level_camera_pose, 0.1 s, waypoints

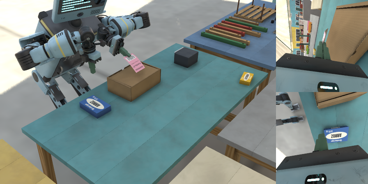R -243 816 1462, 5 100 7, 77 0 -64, 0. L -62 804 1611, 71 37 -60, -28 93 24, 0. Base. Camera 990, 0 54 84, 100 1 0
R439704616505600507577500436000 L485701653571537440472593524000 B500500500

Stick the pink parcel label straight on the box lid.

R464704620505600507577501436000 L486713652570538440471593525000
